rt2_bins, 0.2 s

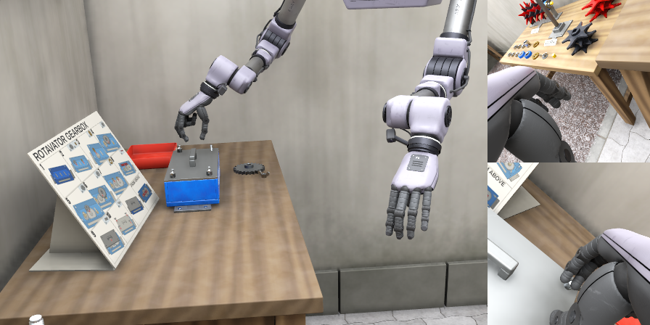R 330 -507 956, 0 0 -100, 65 -76 0, 34, tips 15 22 124, 23 71 125, 5 71 125, -11 40 66, -27 38 59. L 596 243 917, 0 0 -100, -100 0 0, 96, tips 15 12 123, 26 -105 124, 5 -106 125, -16 -106 122, -40 -102 103. Base. Camera 1624 567 1369, -79 -54 -29, -55 83 -5

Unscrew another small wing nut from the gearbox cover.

0 139 105 123 129 128 116 165 128 128 128 128 128 128 128 128 128 128 128 128 128 128 128 128 128 128 128 128 128 0 128 128 128 128 128 128 128 128 128 128 128 128 128 128 128 128 128 128
